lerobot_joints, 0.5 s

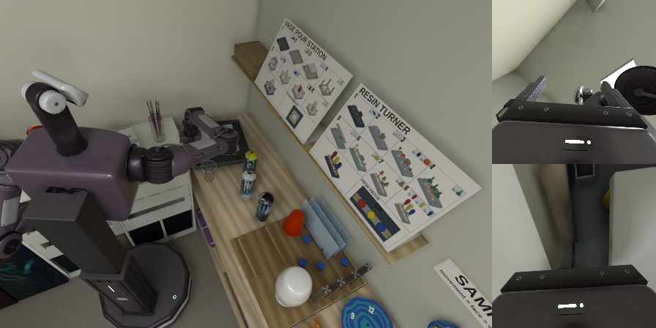R joints 68 47 -87 84 -59 -15 -74, 559 -229 32, 24 12 -96, 26 -96 -5, 3. L joints -43 13 -13 136 8 89 98, 230 184 429, 0 0 100, -95 32 0, 110. Torso joints 823. Base. Camera -473 -446 1174, 63 -7 -78, 1 -100 9
{"right_j1.pos": 68.1, "right_j2.pos": 47.3, "right_j3.pos": -87.4, "right_j4.pos": 84.2, "right_j5.pos": -59.0, "right_j6.pos": -15.0, "right_j7.pos": -73.7, "right_grip.pos": 3, "left_j1.pos": -43.3, "left_j2.pos": 12.7, "left_j3.pos": -12.9, "left_j4.pos": 135.7, "left_j5.pos": 7.7, "left_j6.pos": 89.3, "left_j7.pos": 98.4, "left_grip.pos": 100, "t1.pos": 822.5, "forward.pos": 0.0, "left.pos": 0.0, "turn_left.pos": 0.0}

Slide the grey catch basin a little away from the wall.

{"right_j1.pos": 67.9, "right_j2.pos": 47.5, "right_j3.pos": -87.2, "right_j4.pos": 84.0, "right_j5.pos": -58.9, "right_j6.pos": -14.4, "right_j7.pos": -73.5, "right_grip.pos": 15, "left_j1.pos": -43.3, "left_j2.pos": 12.7, "left_j3.pos": -12.9, "left_j4.pos": 135.7, "left_j5.pos": 7.7, "left_j6.pos": 89.3, "left_j7.pos": 98.5, "left_grip.pos": 100, "t1.pos": 822.5, "forward.pos": 0.1, "left.pos": -0.1, "turn_left.pos": 0.0}
